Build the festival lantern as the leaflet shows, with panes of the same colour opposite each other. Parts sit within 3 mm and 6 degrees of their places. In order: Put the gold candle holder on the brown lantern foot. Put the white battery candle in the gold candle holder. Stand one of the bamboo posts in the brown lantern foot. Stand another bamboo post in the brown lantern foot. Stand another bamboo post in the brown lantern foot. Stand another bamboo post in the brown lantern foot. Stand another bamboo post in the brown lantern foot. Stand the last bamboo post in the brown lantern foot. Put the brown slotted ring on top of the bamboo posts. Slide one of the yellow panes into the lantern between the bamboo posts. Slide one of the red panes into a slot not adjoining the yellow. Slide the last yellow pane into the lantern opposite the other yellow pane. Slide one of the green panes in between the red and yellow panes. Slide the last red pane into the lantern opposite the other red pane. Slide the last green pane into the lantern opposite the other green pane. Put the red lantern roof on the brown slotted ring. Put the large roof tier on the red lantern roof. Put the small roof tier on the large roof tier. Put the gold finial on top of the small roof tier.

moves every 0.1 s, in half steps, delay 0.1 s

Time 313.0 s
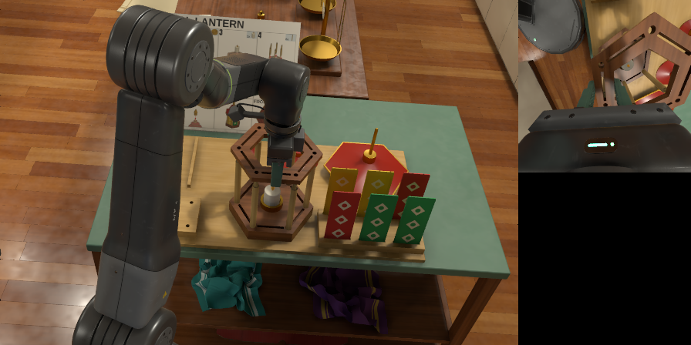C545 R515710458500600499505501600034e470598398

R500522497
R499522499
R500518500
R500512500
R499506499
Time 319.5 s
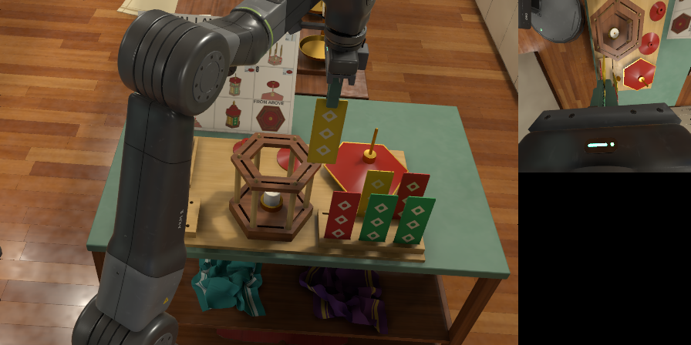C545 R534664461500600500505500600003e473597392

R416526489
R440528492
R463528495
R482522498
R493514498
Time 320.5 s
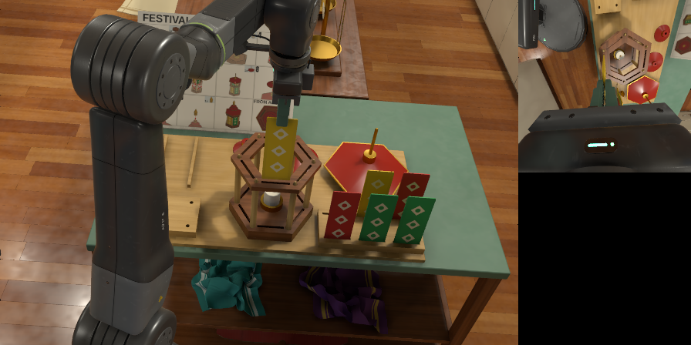C545 R515673458500600500505500600003e464593383

hold
R501504499
R501512499
R500520497
R499522499
R499514499
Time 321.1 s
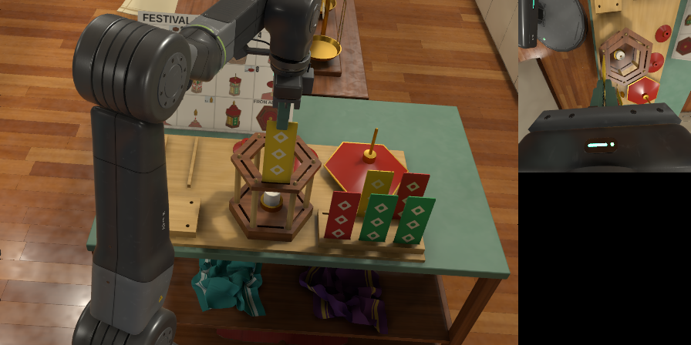C545 R515676458500600500504500600003e465594384

hold
hold
hold
R499510499
R499522499
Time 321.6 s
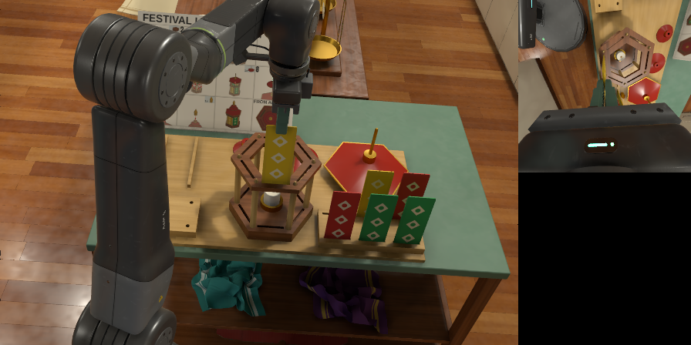C545 R515678458500600500504500600003e465594384

R500540500
R500554497
R500566497
R499572499
R499574499
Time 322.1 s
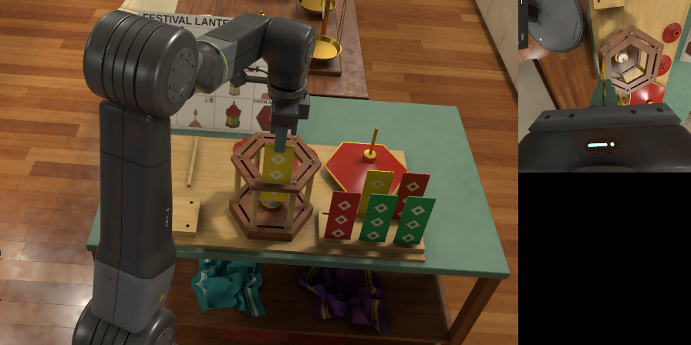C545 R515691458500600500504500600003e466595388

R499572499
R499564499
R499554499
R500542497
R500532497
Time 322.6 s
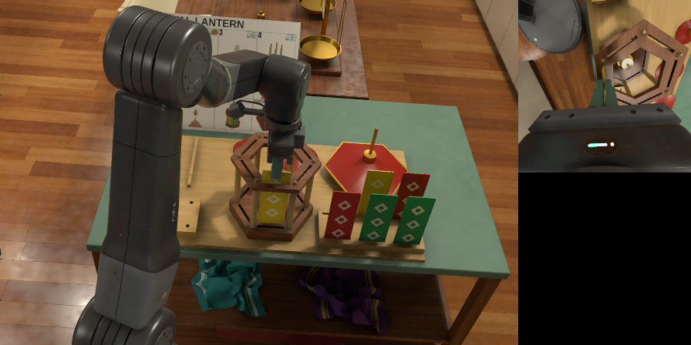C545 R515709458500600500504500600003e470597396

R499520499
R499512499
hold
hold
R499500499
hold
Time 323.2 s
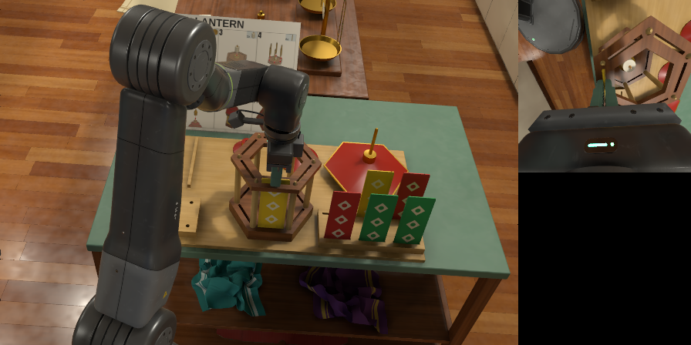C545 R515713458500600500504500600003e471599399

R499500499500500500517
hold
hold
hold
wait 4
R501490499
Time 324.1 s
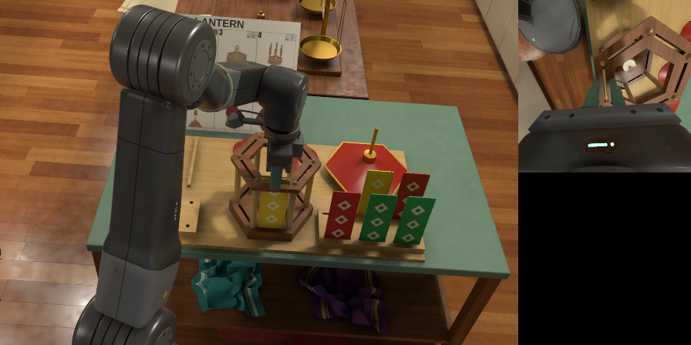C545 R515713458500600500504500600020e471599399

R501480499500500500514
R509468498
R520460496
R540462491
R559468491
